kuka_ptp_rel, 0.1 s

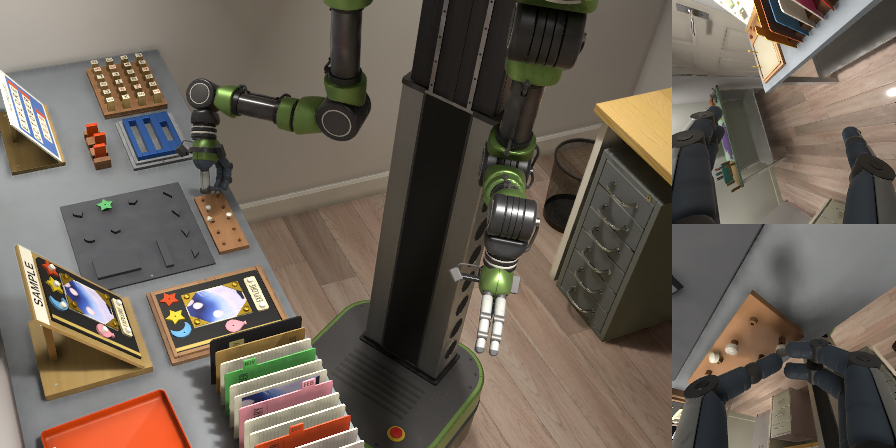R joints 74 -12 97 41 -101 98, 216 -422 21, -8 29 -95, -95 -31 -2, 1, tips 0 -10 129, 12 10 131, -12 7 130. L joints 26 -18 138 0 -110 -1, 404 373 240, 69 32 -65, -59 -28 -76, 126, tips 0 75 145, 12 -74 147, -12 -74 147. Torso joints 740. Base. Camera 1414 688 1434, -62 -40 -68, -60 80 8

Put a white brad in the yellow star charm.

R: PTP_REL {A1 -0.80, A2 -0.29, A3 1.34, A4 0.31, A5 -0.25, A6 1.32}
R: GRIP(0.0)
